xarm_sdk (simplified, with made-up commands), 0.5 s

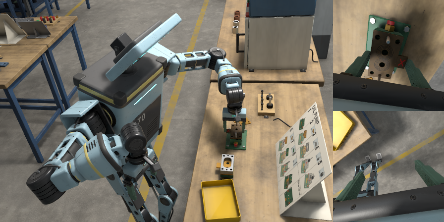R 340 -360 320, -1 0 -100, 0 -100 0, 110. L 390 303 68, -1 0 -100, -94 -33 1, 78. Base. Camera 910 -943 1196, -48 65 -59, 85 52 -11
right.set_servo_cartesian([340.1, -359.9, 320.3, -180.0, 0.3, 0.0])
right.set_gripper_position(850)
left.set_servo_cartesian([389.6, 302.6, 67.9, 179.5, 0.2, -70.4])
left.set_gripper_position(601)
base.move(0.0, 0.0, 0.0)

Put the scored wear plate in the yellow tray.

right.set_servo_cartesian([339.9, -359.8, 320.6, -179.9, 0.3, 0.0])
left.set_servo_cartesian([394.6, 282.7, 123.6, 179.6, 0.3, -72.4])
left.set_gripper_position(524)
base.move(0.0, 0.1, 0.0)
